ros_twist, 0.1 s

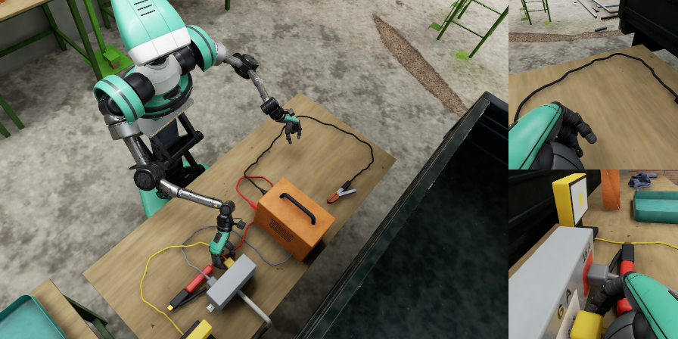R 662 -315 908, 60 -8 -79, -15 -99 -1, 30, tips 12 23 124, 22 68 125, 6 69 125, -11 43 56, -22 42 51. L 535 303 990, 52 -24 -82, -17 -97 18, 27, tips 15 -18 124, 15 -76 125, 6 -43 74, -10 -40 66, -22 -39 59. Base. Camera 888 -653 2281, -26 46 -85, 78 61 10

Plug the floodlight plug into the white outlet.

right_twist: {linear: {x: 0.023, y: 0.001, z: 0.003}, angular: {x: 0.00, y: 0.00, z: 0.00}}
right_gripper: {position: 0.015}
right_thumb: {thumb_x: 0.000, thumb_y: 0.000, thumb_z: 0.000}
right_index: {index_x: 0.000, index_y: 0.000, index_z: 0.000}
right_middle: {middle_x: 0.000, middle_y: 0.000, middle_z: 0.000}
right_ring: {ring_x: 0.000, ring_y: 0.000, ring_z: 0.000}
right_little: {little_x: 0.000, little_y: 0.000, little_z: 0.000}
left_twist: {linear: {x: 0.000, y: 0.000, z: 0.000}, angular: {x: 0.00, y: 0.00, z: 0.00}}
left_gripper: {position: 0.027}
left_thumb: {thumb_x: 0.000, thumb_y: 0.000, thumb_z: 0.000}
left_index: {index_x: 0.000, index_y: 0.000, index_z: 0.000}
left_middle: {middle_x: 0.000, middle_y: 0.000, middle_z: 0.000}
left_ring: {ring_x: 0.000, ring_y: 0.000, ring_z: 0.000}
left_little: {little_x: 0.000, little_y: 0.000, little_z: 0.000}
cmd_vel: {linear: {x: 0.000, y: 0.000}, angular: {z: 0.00}}
